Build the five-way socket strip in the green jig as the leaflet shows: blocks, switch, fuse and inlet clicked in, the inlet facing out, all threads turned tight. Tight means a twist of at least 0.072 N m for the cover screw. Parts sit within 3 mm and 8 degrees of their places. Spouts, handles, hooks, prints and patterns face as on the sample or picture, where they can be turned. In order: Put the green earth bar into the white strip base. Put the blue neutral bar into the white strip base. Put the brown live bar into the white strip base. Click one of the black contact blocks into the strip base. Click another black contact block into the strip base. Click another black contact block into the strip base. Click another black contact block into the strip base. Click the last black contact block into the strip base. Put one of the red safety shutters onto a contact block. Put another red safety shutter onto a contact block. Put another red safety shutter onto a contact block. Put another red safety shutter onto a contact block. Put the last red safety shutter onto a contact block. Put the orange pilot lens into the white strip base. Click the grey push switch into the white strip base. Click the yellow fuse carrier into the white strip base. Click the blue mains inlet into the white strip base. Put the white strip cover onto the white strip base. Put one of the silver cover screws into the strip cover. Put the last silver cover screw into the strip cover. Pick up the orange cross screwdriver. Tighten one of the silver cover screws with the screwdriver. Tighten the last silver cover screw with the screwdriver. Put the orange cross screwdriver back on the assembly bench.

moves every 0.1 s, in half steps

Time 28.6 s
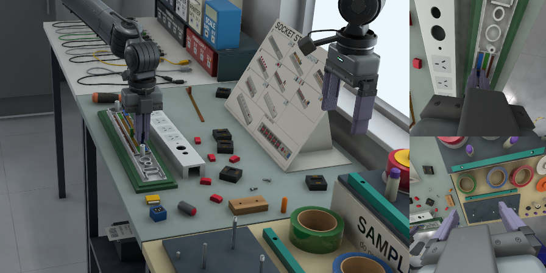C526 R569619517500600500534500406094e539497473 L469685622500600498406500467007e407599679

L500506500
L500508500
L500508500
hold
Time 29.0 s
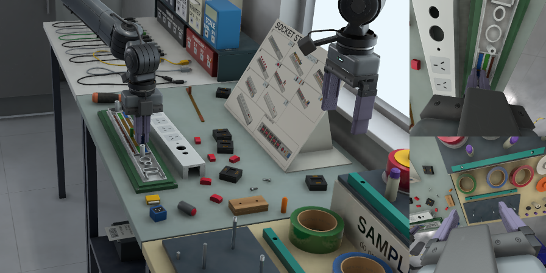C526 R569619517500600500534500406094e539497473 L470687621501600498406500467007e407599679

hold
hold
L499500501500500500512
hold
hold
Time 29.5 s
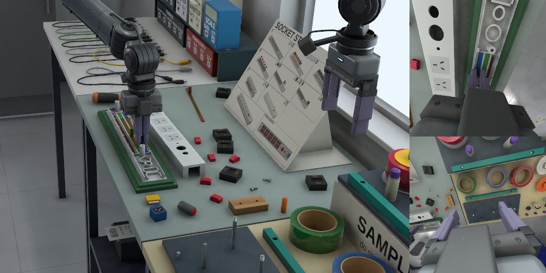C526 R569619517500600500534500406094e539497473 L469687622501600497406500467007e407599680

hold
hold
hold
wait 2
L501472501
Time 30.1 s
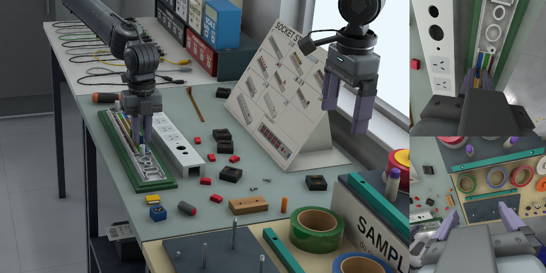C526 R569619517500600500534500406094e539497473 L469687622501600497406500467019e407599680

L501442501
L499426501
L499422501
L500436500
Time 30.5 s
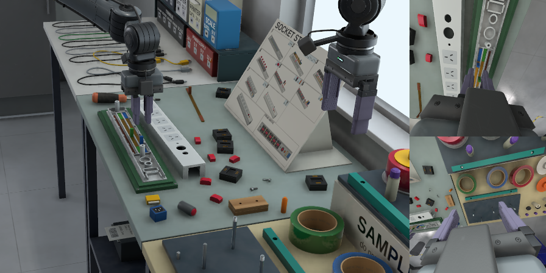C526 R569619517500600500534500406094e539497473 L469671622501600497406500467019e398596675

L500456500
L501478501
hold
hold
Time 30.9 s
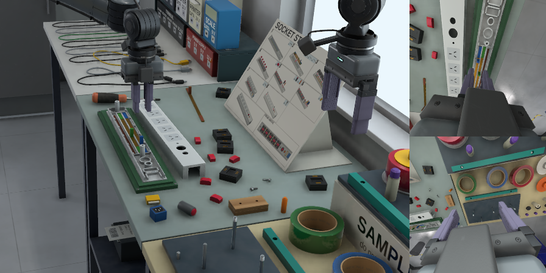C526 R569619517500600500534500406094e539497473 L469665622501600497406500467019e394596670

hold
hold
L506502500500502497500
L514504501500504494500
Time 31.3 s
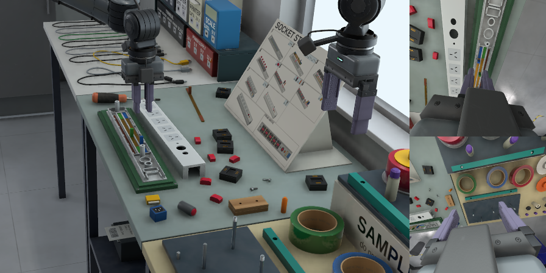C526 R569619517500600500534500406094e539497473 L470666622502600498405501468019e395596672

L523504501499506493500
L528504502498508491500
L532506503499510490500
L537508505499512487500
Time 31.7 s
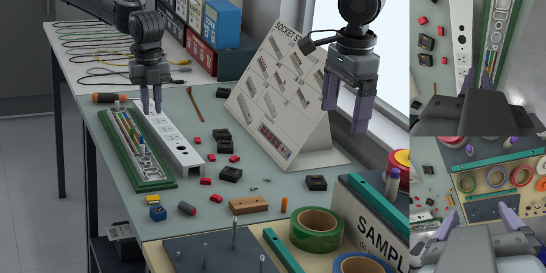C526 R569619517500600500534500406094e539497473 L477667623509600497404508474019e401597677

L542508508498514486500e543502539
L545508511497516487500e542502535
L543510512498518489500e547498541
L546510521499518487500e554490548
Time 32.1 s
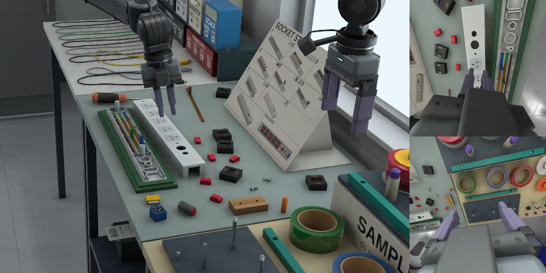C526 R569619517500600500534500406094e539497473 L487669626519598494403518486019e411597687

L544510528501518489500e555486553
L542510535499520490500e556480554
L541512544499520493500e558474556
L538510555502518496500e556466554
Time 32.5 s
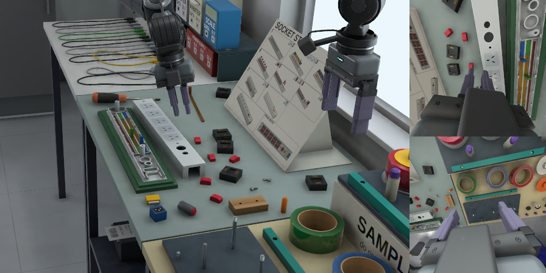C526 R569619517500600500534500406094e539497473 L496671634524597491403524501019e424593699

L534508566503514497500e553458554
L531506574503512500500e551454554
L528504585505512503500e548448551
L524498594505508506500e543442548
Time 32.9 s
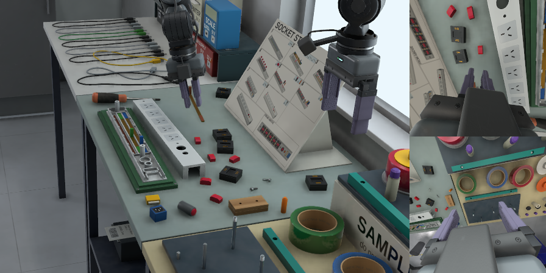C526 R569619517500600500534500406094e539497473 L503672652523597492403524511019e435582711

L521492602507504507500e534440545
L516486606505502509500e527438540
L512482607505498509500e520436538
L508476611506494510500e515438532
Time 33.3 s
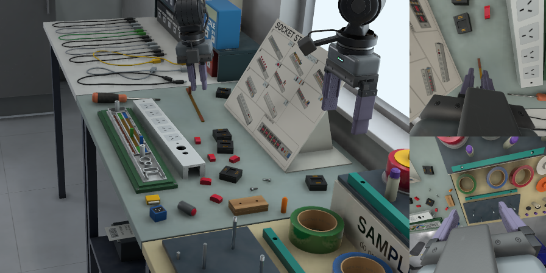C526 R569619517500600500534500406094e539497473 L506669675517599496402517511019e441568720

L502470608505492512500e508440527
L498466603505488512500e503440524
L493464597504486510500e497442521
L490462592502484509500e493448517
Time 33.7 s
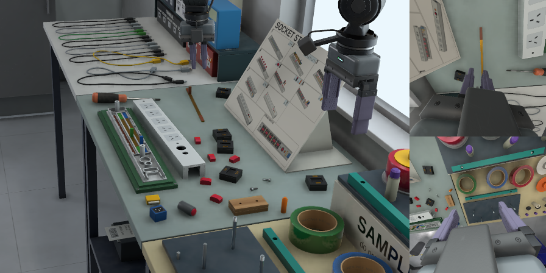C526 R569619517500600500534500406094e539497473 L505661698509600500400509502019e441555726

L488462583502484509500e489456512
L486462571502484509500e490462509
L484464563501484507500e488464508
L484468554500484506500e484470506
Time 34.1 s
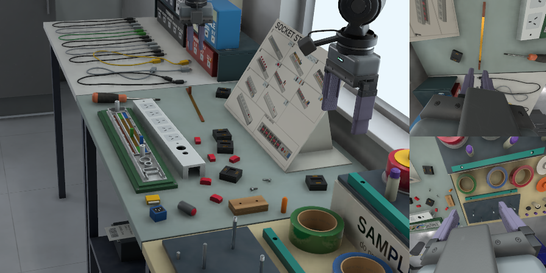C526 R569619517500600500534500406094e539497473 L501653714503600502401503490019e438546728

L486472545498486504500e487476503
L488476535498488504500e487478503
L490480528498490504500
L492484521500492503500
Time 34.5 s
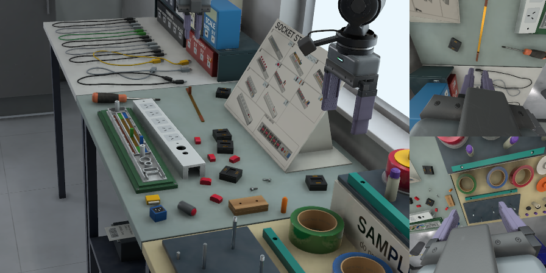C526 R569619517500600500534500406094e539497473 L499648720500600500402501482019e436541729

L495490512499494501500
L497496505
hold
hold
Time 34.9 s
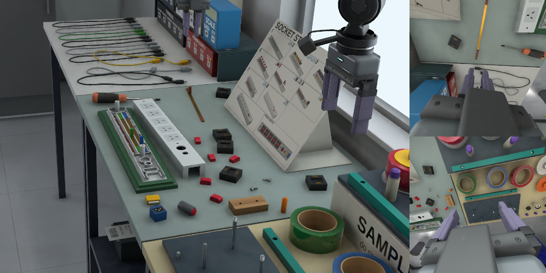C526 R569619517500600500534500406094e539497473 L498647722500600500402500479019e435540729

L500530500501500499508
L500564500
L500590497
L500602500
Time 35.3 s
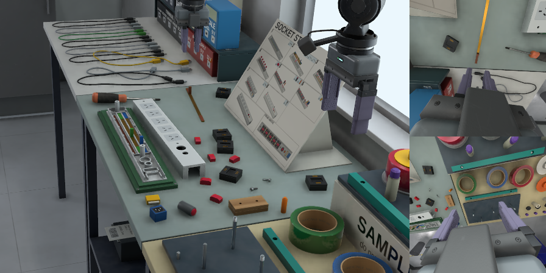C526 R569619517500600500534500406094e539497473 L498662722500600500402500479027e439546728

L500602500e542542490
L500592500
L501568501
L499544501
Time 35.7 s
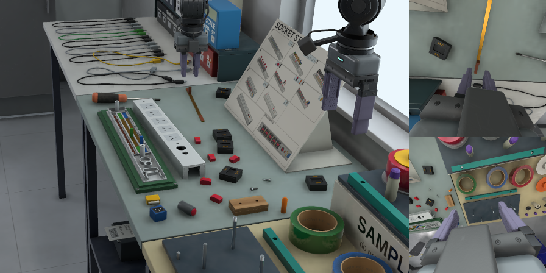C526 R569619517500600500534500406094e539497473 L498680722500600500402500479027e447555726

L499520501
L500506500
hold
hold
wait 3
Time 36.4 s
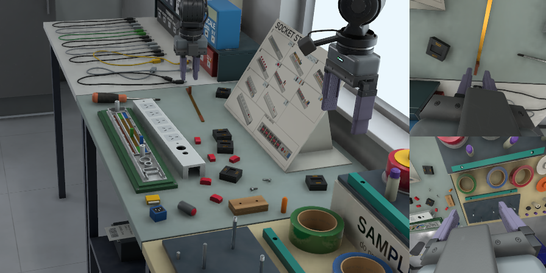C526 R569619517500600500534500406094e539497473 L498682722500600500402501479027e448556725

L505516490
L508532482
L505540485
L502538496
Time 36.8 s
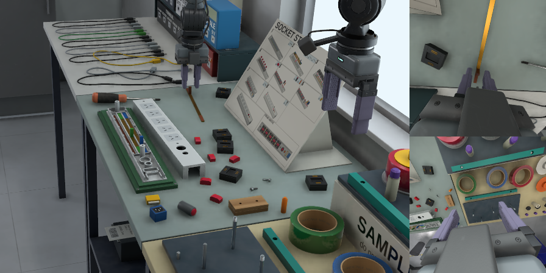C526 R569619517500600500534500406094e539497473 L499689720500600500402500479027e451560723

L500526500
L500512500
hold
hold
L500500500500500500472
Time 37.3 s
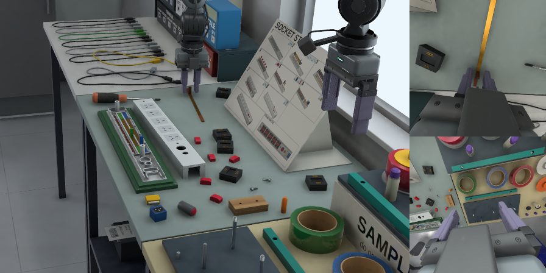C526 R569619517500600500534500406094e539497473 L499691720500600500402501479027e452563722

hold
hold
hold
hold
hold
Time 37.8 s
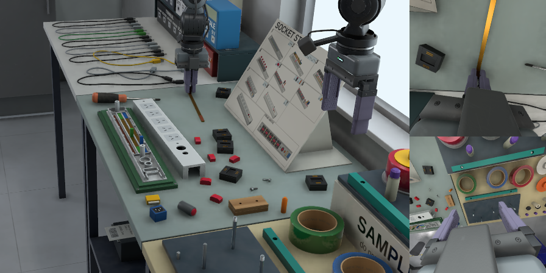C526 R569619517500600500534500406094e539497473 L499691720500600500402501479008e452563722

hold
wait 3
L500462500
L495424494
L473416470500498500500
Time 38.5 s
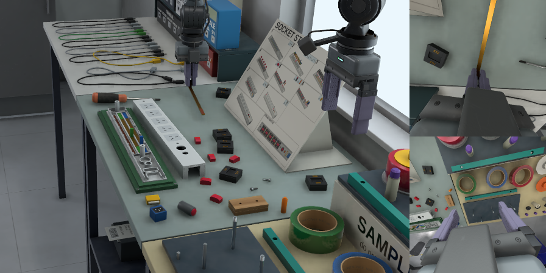C526 R569619517500600500534500406094e539497473 L499683719501600501402501479007e448558724

L449432433499496501500
L429462408499494501500
L421486399499494501500
L418496396499494501500e472494501
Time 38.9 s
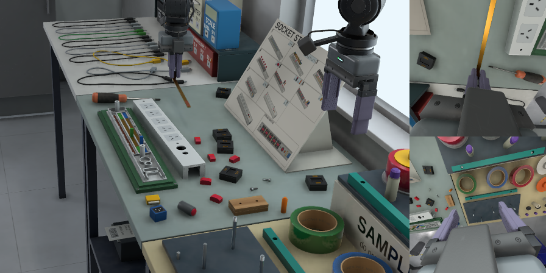C526 R569619517500600500534500406094e539497473 L485673701500600501403500475007e437552727

L418498396500494500500
L421498396499494499500
L420498395496494498500
L421498396494494500500
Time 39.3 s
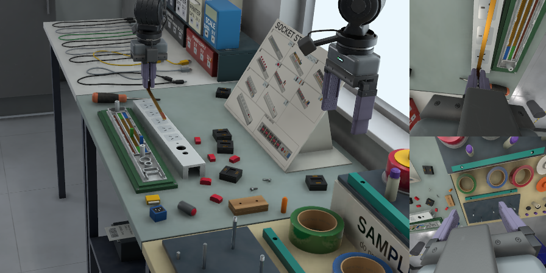C526 R569619517500600500534500406094e539497473 L467673678501600500404501470007e432553726

L422502398494492500500
L428518407496494498500
L438536421e505550482
L464546454499500499500e514546482
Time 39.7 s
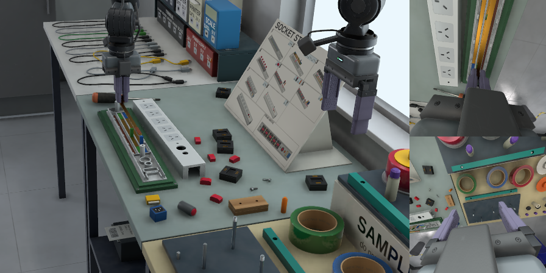C526 R569619517500600500534500406094e539497473 L451677657501600498406500466007e431562722

L491546487e515532487
L500530503
L501510501
hold
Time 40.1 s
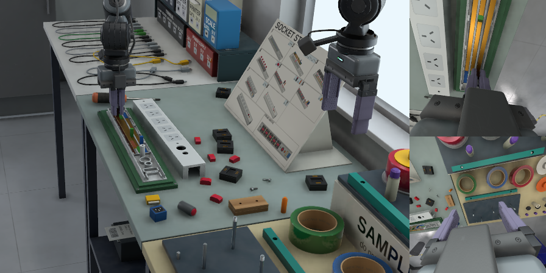C526 R569619517500600500534500406094e539497473 L450684655502600497406501467007e433567721

hold
hold
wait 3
L501500499497498500500
L501502499
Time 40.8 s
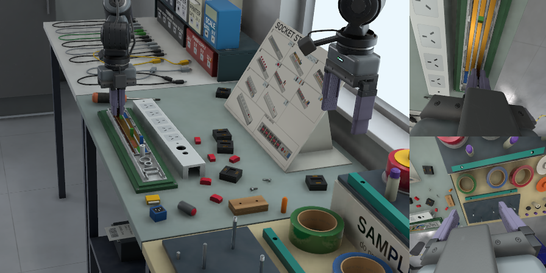C526 R569619517500600500534500406094e539497473 L450684655502600496406500466007e433567721

L500506500
L500508500
L500510500
L500508500
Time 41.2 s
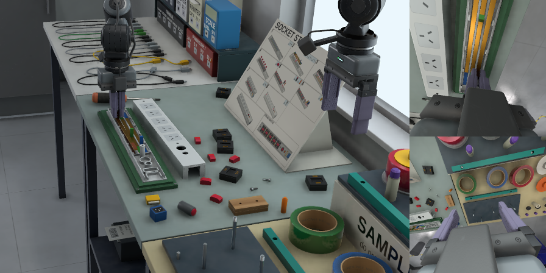C526 R569619517500600500534500406094e539497473 L450686655502600496406500466007e434567720

L500506500503500500500
L501504501504500502500
L501504501504500502500
L500504503504500502500
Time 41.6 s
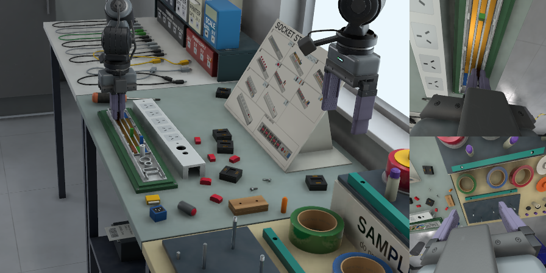C526 R569619517500600500534500406094e539497473 L450687656500600499406500466007e435569719

L501502501503500500500
L500502500
hold
hold
L500502500500500500512
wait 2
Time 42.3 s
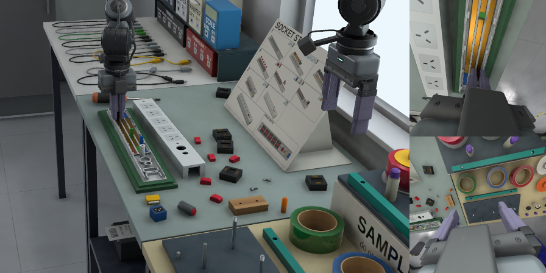C526 R569619517500600500534500406094e539497473 L450687656500600500406501466007e435570719

hold
hold
hold
hold
hold
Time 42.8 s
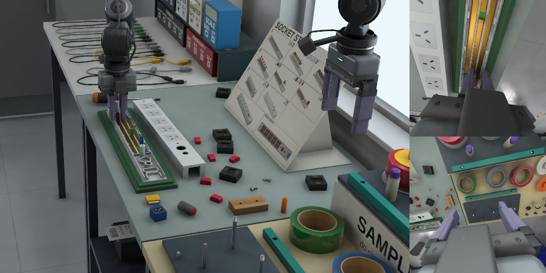C526 R569619517500600500534500406094e539497473 L450687656500600500406501466019e435570719

L500470500
L500440500
L500424503
L500420500
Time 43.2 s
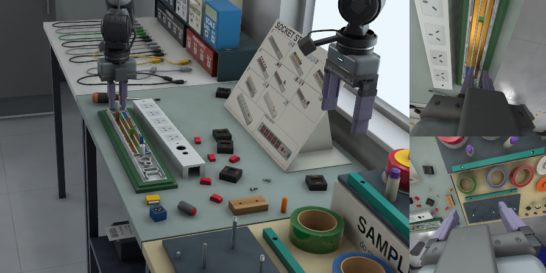C526 R569619517500600500534500406094e539497473 L450676656500600500406501466019e431563722

L500434500
L500456500
L500478500
hold
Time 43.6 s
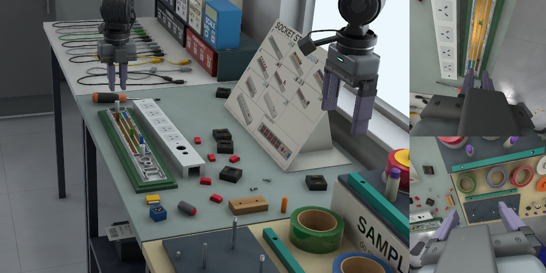C526 R569619517500600500534500406094e539497473 L450666656500600500406501466019e428557724

L500500500
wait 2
R501500499
R502500493500504500500
R505500488501508499500
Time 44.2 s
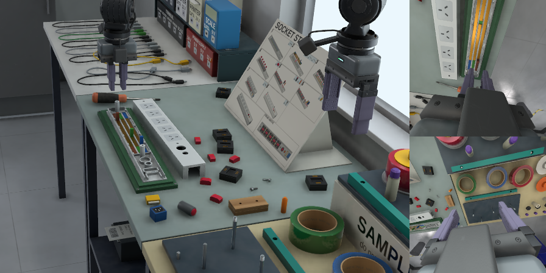C526 R569619517500600500533500406094e538497473 L450666656500600500406500466019e428557724

R505500482501510499500
R507500478500514497500
R507502472502518496500
R509504468503520497500
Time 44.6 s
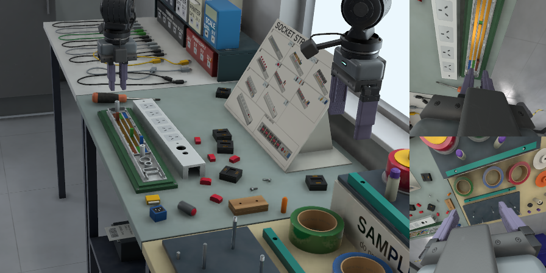C526 R571619512502600501523501403094e534499468 L450666656500600500406500466019e428557724

R506508465504522499500
R503512465506524498500
R499518466506526498500e463538461
R496524471507528499500e464548462
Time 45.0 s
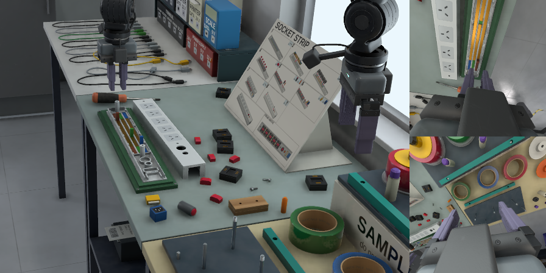C526 R572622504504600505505505400094e527505460 L450666656500600500406500466019e428557724

R493528480510528502500e469554468
R492534488511528503500e472558471
R489542499512526505500e476564476
R485548513514524506500e476574479
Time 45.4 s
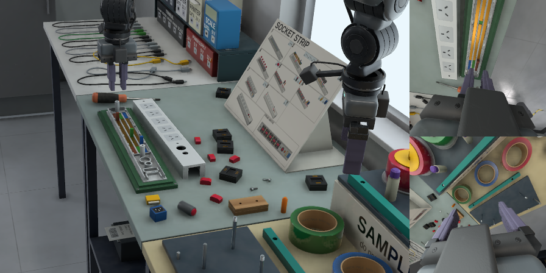C526 R570629501503599513483513402094e521518453 L450666656500600500406500466019e428557724

R484552527512522508500e487580488
R485556543514520509500
R484556557515516511500e501584504 Le499498501
R484554573515512511500e513584515
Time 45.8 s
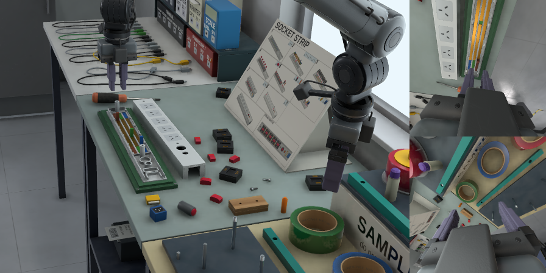C526 R566641510498597523467521408094e519536452 L450666656500600500406501466019e428557724

R490552592515508511500e521586524
R488548601513502512500e531582534
R490540603511498512500e540570542
R492532609509494510500e548564551
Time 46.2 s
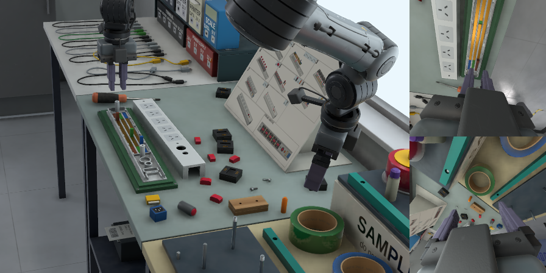C526 R563652531490594533463527411094e526554460 L450666656500600500406500466019e428557724

R492524611508490509500e553556560
R495516612504488507500e558544566
R497510605500486503500e562530570
R501504598497484500500e564518575
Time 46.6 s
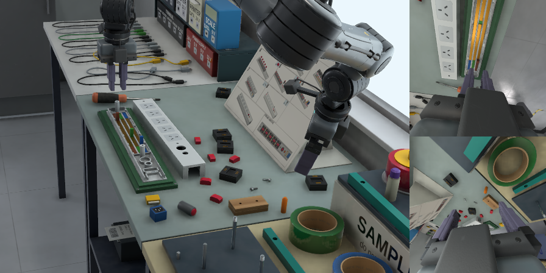C526 R561656556482592534470528409094e538564474 L450666656500600500406500466019e428558724

R502500589494482500500e562510579
R504496580493480498500e559500579
R509492570490480495500e555488574
R514490557488482492500e552480574
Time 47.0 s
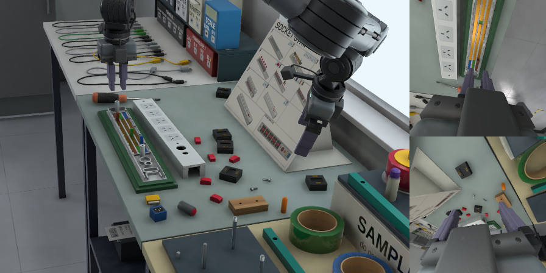C526 R562656572479594528482524405094e551564492 L450666656500600500406501466019e428557724

R517488549488482489500e547474571
R520486541487484488500e541470568
R525486531487486488500e536468564
R528484526487486488500e529468560
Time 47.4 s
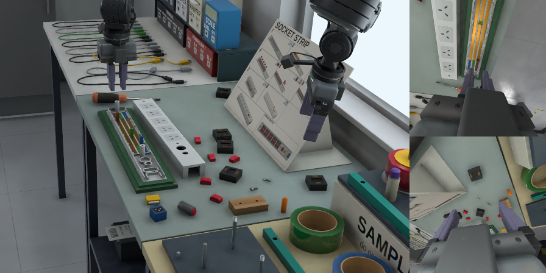C526 R567653583485598514498514401094e560558507 L450666656500600500406500466019e428558724

R529484520488488487500e525466555
R526484517488490487500e520466546
R525484510489492488500e516470539
R524486508491494490500e511476530
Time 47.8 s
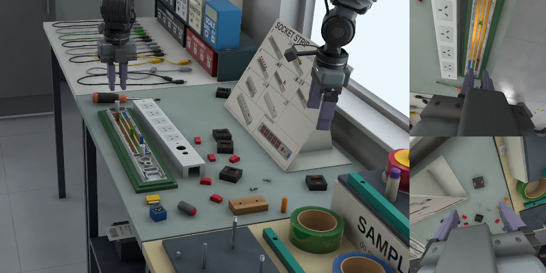C526 R573649587494600505507505400094e565551518 L450666656500600500406500466019e428558724

R519488507492494491500e508478527
R515490505495496494500e506482519
R510494502496498496500e504488510
R504498499
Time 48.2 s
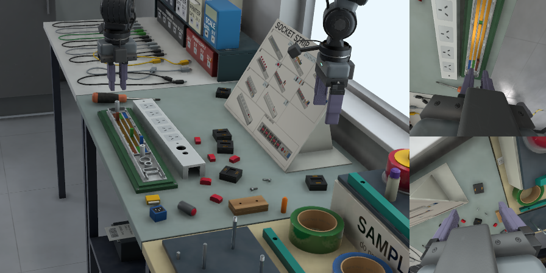C526 R576647588500600500510500400094e566547522 L450666656500600500406500466019e428558724

hold
hold
L533506486500492500538
L568512474499482501500
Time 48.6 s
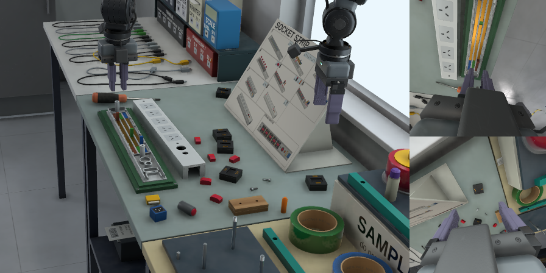C526 R576647588500600500510500401094e566547523 L452666655500600500407500463019e431560723

L597516465500466500500
L606518462501448501500
L611518460501438501500
L616518459500434500500
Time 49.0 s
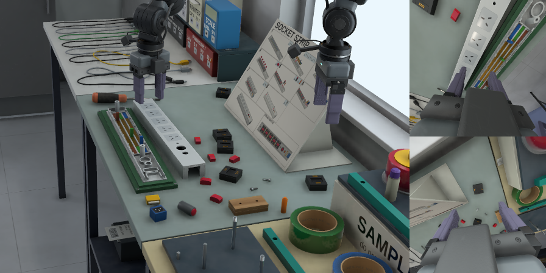C526 R576647588500600500510500401094e566547523 L476670647500600500425500433057e451576715

L614520457500434500500e588548443
L613520458501434501500
L616518459501434499500
L614518457501436499500
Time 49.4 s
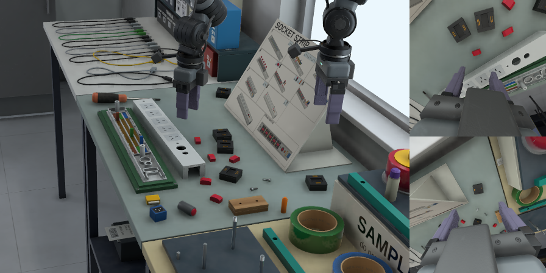C526 R576647588500600500510500401094e566547523 L501674638500600500467500406057e469585702

L609520460500444500500
L598522463500456500500
L568526474500474500500
L538528485500490500500
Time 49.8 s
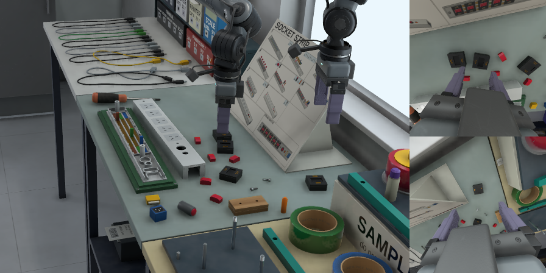C526 R577647588500600500510500401094e566547523 L522679630499600500500500400057e482590688

L516520497
L503508500500500497500
hold
L499500501
